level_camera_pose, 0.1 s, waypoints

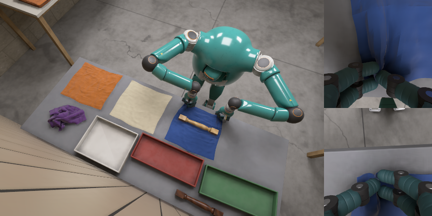R 216 1102 535, 0 100 0, 91 0 -40, 0, tips 0 -6 141, 12 8 143, -12 7 144. L 440 1102 435, 0 100 2, -91 -1 41, 0, tips 0 6 141, 12 -7 143, -12 -7 144. Base. Camera 1116, 2 91 42, 100 -2 0
R554776384500600500591500460000t500500500i500500500m500500500 L610776359500600502409499541000t500500500i500500500m500500500 B500500500

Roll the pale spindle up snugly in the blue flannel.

R554776384500600500592500461000t500502499i500499500m500499500 L610776359499600501409499541000t500497500i500503500m500503500
